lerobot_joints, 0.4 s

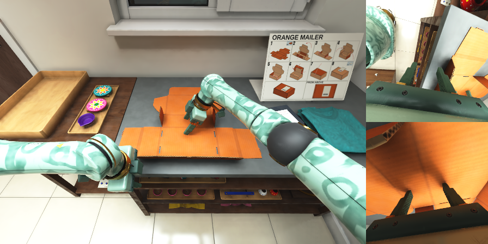R joints 75 0 -61 38 99 -87 -38, 626 2 778, -1 41 -91, -100 -2 0, 75. L joints 74 50 -91 134 76 -92 27, 386 151 803, 24 -14 -96, 97 6 24, 50. Torso joints 257. Base. Head 2 48. Camera 178 3 1290, 67 2 -74, 3 -100 0
{"right_j1.pos": 74.8, "right_j2.pos": 0.2, "right_j3.pos": -61.1, "right_j4.pos": 37.9, "right_j5.pos": 98.9, "right_j6.pos": -86.9, "right_j7.pos": -37.5, "right_grip.pos": 68, "left_j1.pos": 74.1, "left_j2.pos": 50.4, "left_j3.pos": -91.4, "left_j4.pos": 134.4, "left_j5.pos": 76.0, "left_j6.pos": -92.4, "left_j7.pos": 27.2, "left_grip.pos": 45, "t1.pos": 257.3, "forward.pos": 0.0, "left.pos": 0.0, "turn_left.pos": 0.0, "pan.pos": 2.0, "tilt.pos": 48.1}

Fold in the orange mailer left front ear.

{"right_j1.pos": 74.5, "right_j2.pos": -0.3, "right_j3.pos": -61.3, "right_j4.pos": 36.8, "right_j5.pos": 98.4, "right_j6.pos": -86.1, "right_j7.pos": -38.4, "right_grip.pos": 69, "left_j1.pos": 74.1, "left_j2.pos": 50.7, "left_j3.pos": -91.3, "left_j4.pos": 134.1, "left_j5.pos": 76.1, "left_j6.pos": -92.1, "left_j7.pos": 26.5, "left_grip.pos": 45, "t1.pos": 256.9, "forward.pos": 0.0, "left.pos": 0.0, "turn_left.pos": 0.0, "pan.pos": 2.0, "tilt.pos": 48.1}
